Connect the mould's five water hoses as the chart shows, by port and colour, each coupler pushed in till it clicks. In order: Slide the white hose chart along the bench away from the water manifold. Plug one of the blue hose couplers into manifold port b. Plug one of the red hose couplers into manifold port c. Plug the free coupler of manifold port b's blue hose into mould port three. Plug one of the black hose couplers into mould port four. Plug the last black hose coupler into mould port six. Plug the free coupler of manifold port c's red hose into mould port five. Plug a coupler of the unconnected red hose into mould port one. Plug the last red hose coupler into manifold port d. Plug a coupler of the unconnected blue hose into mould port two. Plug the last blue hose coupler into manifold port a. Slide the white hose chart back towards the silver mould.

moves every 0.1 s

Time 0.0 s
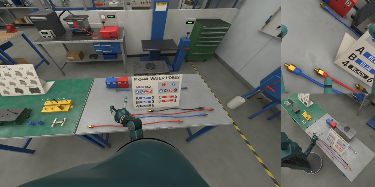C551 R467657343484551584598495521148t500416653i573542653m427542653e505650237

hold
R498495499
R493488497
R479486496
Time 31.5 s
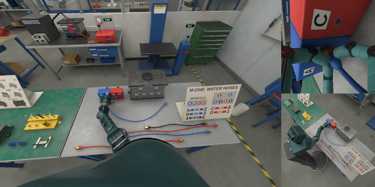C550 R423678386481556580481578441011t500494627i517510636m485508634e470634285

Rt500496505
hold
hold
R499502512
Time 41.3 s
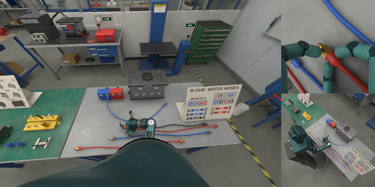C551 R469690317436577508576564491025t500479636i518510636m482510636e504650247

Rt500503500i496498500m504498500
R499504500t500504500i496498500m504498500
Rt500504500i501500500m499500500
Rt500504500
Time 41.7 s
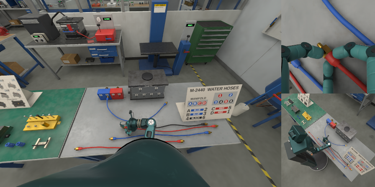C551 R469690317436577508576564491019t500483636i516509636m484509636e504650247

R499504499t500500499i498499499m502499499
R499503499t500502499i495497498m505497498
R500499499
R499493499t500502499
R499484500i494497497m506497497
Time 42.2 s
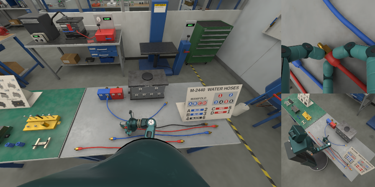C551 R469689316436577507576564491017t500485635i515509636m485509636e504650246

R500479500t500502498i494496496m506496496
R500486500i493496495m507496495
R500495500t500502499i492496495m508495495
Ri491495494m509495494
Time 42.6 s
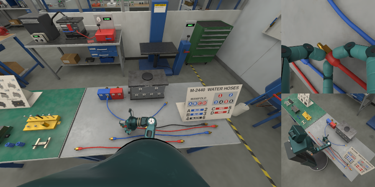C551 R469683316436577507576564491016t500486634i515509636m485509636e504650246

Ri491495493
R500498500t500502500i490494493m510494493
R498490500501501500500t500502499i489494492m511494492
R493481500501501499500i488494492m512494492
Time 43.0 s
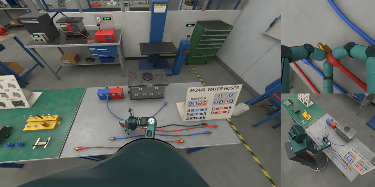C551 R469682316436577508576564491015t500487634i515509636m485509636e504650246

R478472499502502498500t500503499i487493491m513493491
R462467497502504498500i487493490m513493490
R450474496500505499500t500502500i487493490m513493490
R443485495499506501500i487493490m513493490
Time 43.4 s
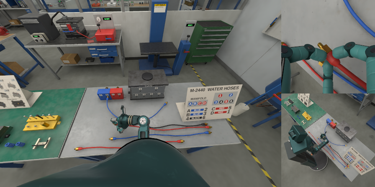C551 R454670316439578512577562488015t500488633i515509637m485509637e504650242

R440496494497506503500t500501500i487493490m514493490
R440502494496506503500i487493490m514493490
R440505494497507504500i486494490m514493490
R440507493497507505500i486494489m514494489
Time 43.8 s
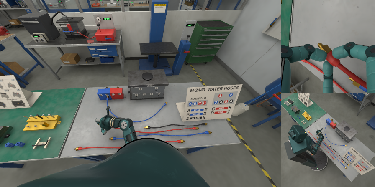C551 R428669313438577514574564478015t500488633i515509637m485509637e504650243

R439508492498507505500i486494489m514494489
R439507492498507505500i486494489m514494489
R440506491499507505500i486494489m514494489
R443505491500506505500t500500501i486494490m514494490
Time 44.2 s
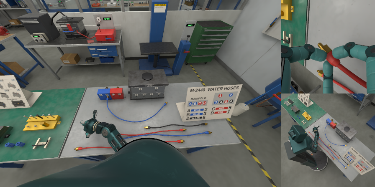C551 R402672310434573518566568468015t500488633i515509637m485509636e499650249

R456502493500503504500i486494489m514494490
R472500498500502503500i486494489m514494490
R490499509500503502500i486494489m514494489
R503497521500504503500i486495489m514494489
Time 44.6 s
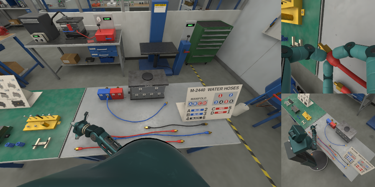C551 R388672310432570521562571466015t500488634i515509637m485509636e492649253

R518494535501510507500i486495489m514495489
R529490545501516510500t500500501i486495489m514495489
R535489548500519511500i486495489m514495489
R535488547500520512500i485495489m514495489
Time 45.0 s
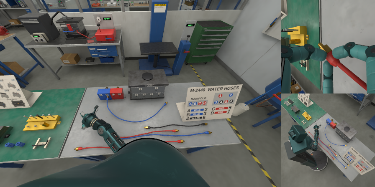C551 R399668328429560536544578455015t500488634i515509636m485509636e495649253

R535488547500521511500i485495489m515495489
R536489547500522510500i485495489m515495489
R536489546499523510500i485495488m515495489
R536491546497522510500t500499502i485495489m515495489
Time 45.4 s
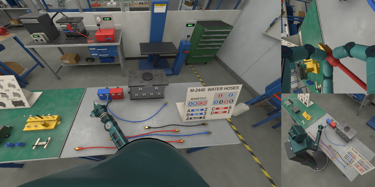C551 R415662349434549557514583445015t500488634i515509636m485509636e496649254

R537496546495522509500i485495489m515495489
R537503544492522509500i485495489m515495489
R533518538488521509500i485495489m515495489
R528531530485519509500i485495489m515495489
